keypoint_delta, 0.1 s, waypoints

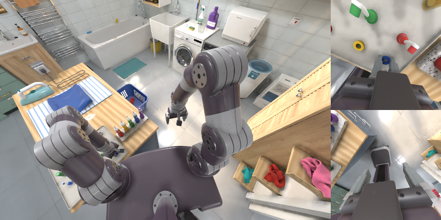R 65 624 329, 0 100 0, 98 0 21, 94. L -361 876 184, 0 100 -1, 34 1 94, 22. Base. Camera 895, 0 84 54, 100 0 0

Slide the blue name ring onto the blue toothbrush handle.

R500500500500500500500500500 L501469502499500497502500506 B500500500
